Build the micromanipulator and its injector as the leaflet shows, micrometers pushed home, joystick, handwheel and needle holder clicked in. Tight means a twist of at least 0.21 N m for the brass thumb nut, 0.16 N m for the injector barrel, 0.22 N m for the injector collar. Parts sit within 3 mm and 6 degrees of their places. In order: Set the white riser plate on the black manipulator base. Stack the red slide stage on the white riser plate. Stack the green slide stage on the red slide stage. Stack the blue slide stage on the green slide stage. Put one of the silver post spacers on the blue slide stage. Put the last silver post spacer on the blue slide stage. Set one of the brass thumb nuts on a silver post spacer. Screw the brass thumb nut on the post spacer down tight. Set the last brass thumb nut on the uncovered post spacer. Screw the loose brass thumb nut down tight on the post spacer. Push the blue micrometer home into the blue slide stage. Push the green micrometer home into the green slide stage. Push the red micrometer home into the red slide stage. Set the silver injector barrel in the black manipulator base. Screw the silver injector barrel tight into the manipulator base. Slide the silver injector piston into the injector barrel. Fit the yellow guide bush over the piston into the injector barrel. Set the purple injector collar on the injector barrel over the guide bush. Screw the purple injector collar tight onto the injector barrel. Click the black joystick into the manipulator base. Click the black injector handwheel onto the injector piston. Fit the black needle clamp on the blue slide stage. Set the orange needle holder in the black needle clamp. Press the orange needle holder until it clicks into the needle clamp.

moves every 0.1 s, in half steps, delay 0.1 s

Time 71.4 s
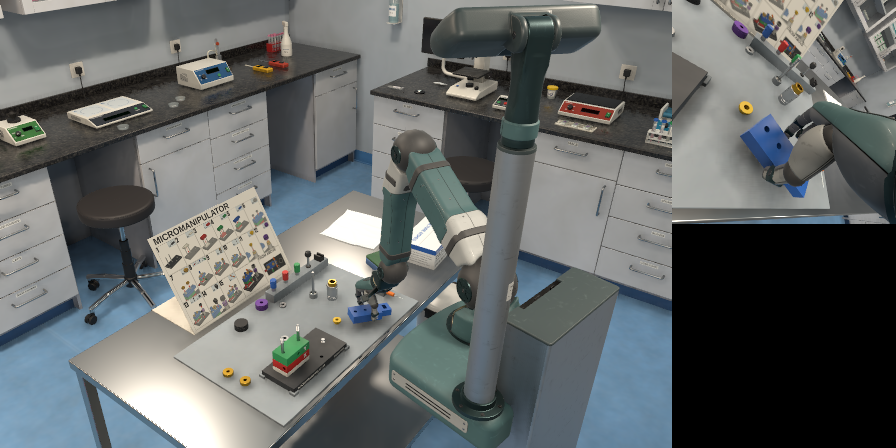C529 R516757598507600504445500584031t515514624i516575625m506544563e540620560

R419422420501470498500
R412424415501468498500
R409426412501466498500
R407430411501466498500
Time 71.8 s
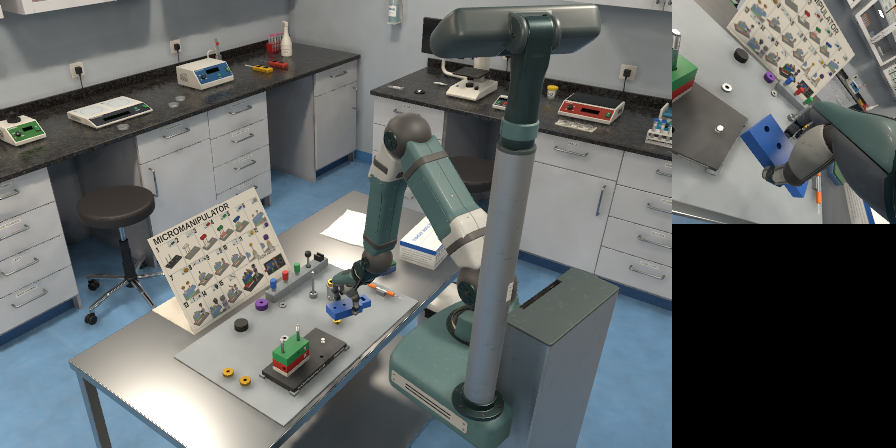C529 R501744583507599507429500571031t515514624i516575625m506545563e534606544

R404432407501464498500
R403436405501464498500
R402442402502464501500
R406462408502466501500
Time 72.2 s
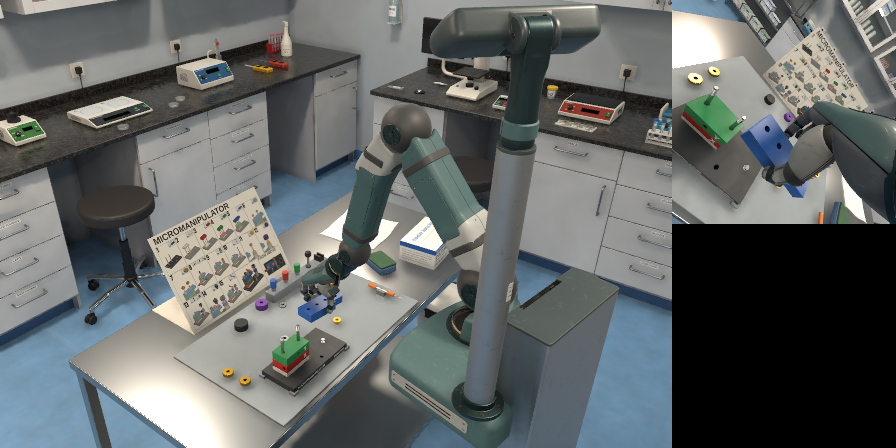C529 R479730563506599511412500548031t516514624i516575625m506545563e531597527

R419490420500470500500
R442510443500480500500
R471518470500490500500
R489514489
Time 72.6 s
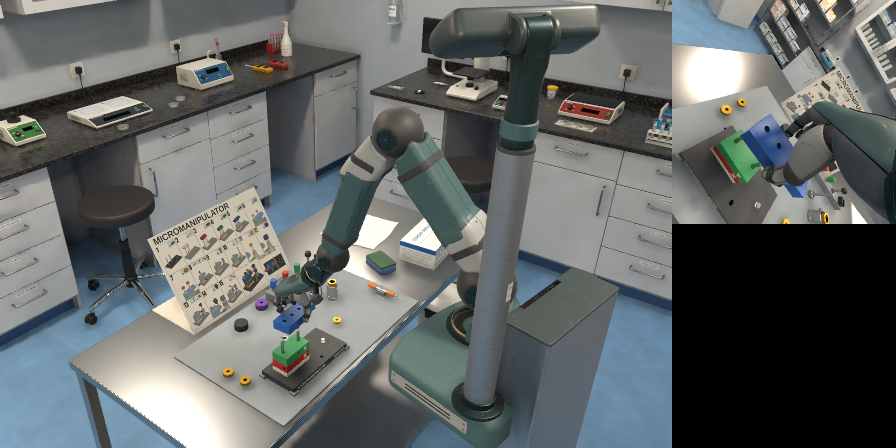C529 R470732554505599512407500537031t516514624i516575625m506545563e526598522

R498510495
R499506497
hold
R500502500
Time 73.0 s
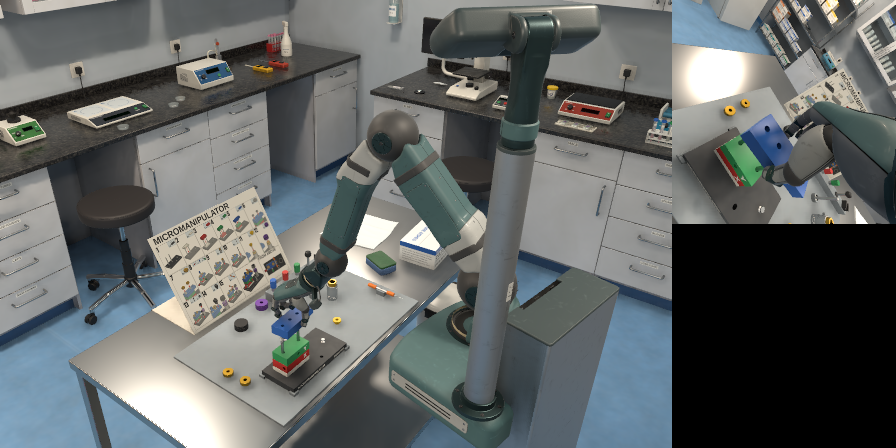C529 R470733554505599512407500537031t516514624i516575625m506545563e525599523

hold
hold
hold
R501504503496508505500
R502512505492516508500
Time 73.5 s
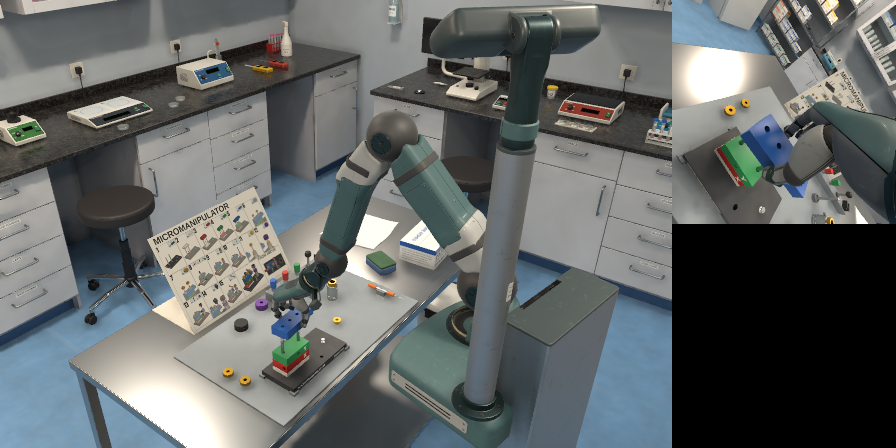C529 R470733554505599512407500537031t516514624i516575625m506545563e524600523

R502514505493514506500
R501512503498506504500
R500512500
R501512498
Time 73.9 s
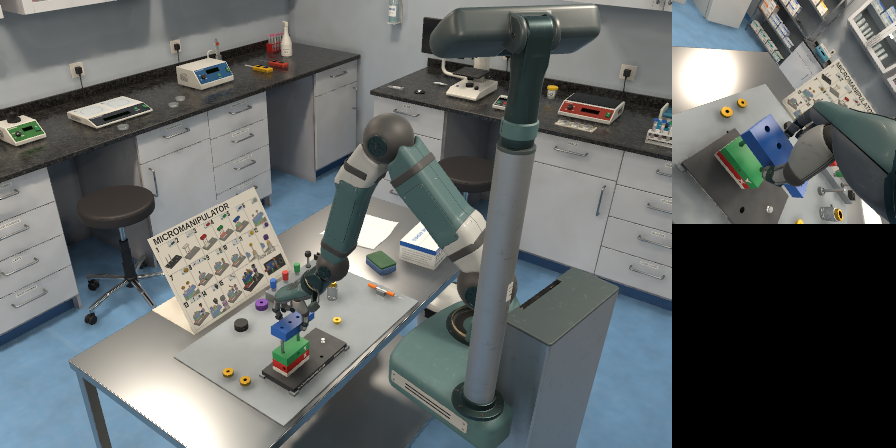C529 R470737555501600508410498544031t516514624i516575625m506545563e522602525

R500506500
hold
hold
hold
R500510500
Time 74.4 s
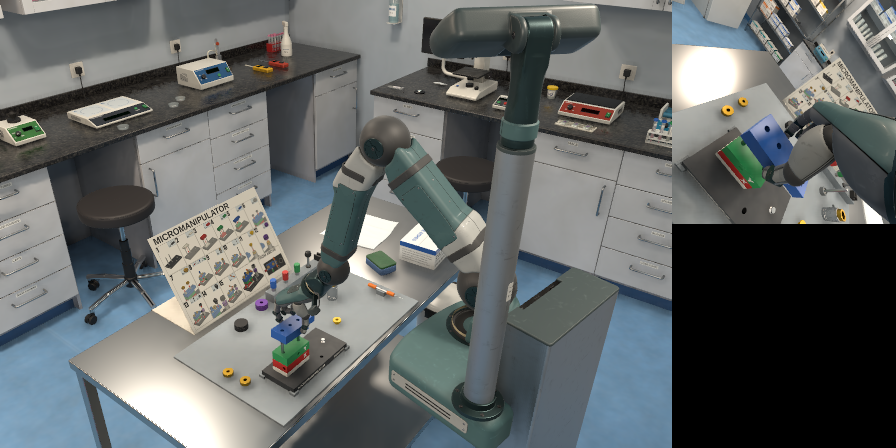C529 R470738555501600508410497544031t516514624i516575625m506545563e521603525

R501520498
R501520498
R500514500500500500500
R500506500
